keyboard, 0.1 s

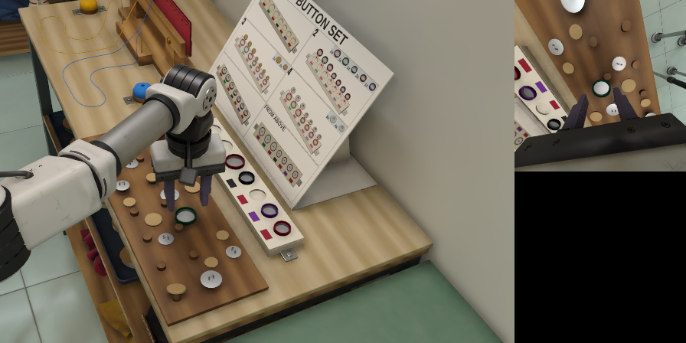R -48 722 718, 1 100 1, -95 1 -31, 46. Camera 774, 7 67 74, 100 -10 0

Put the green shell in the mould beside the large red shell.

-
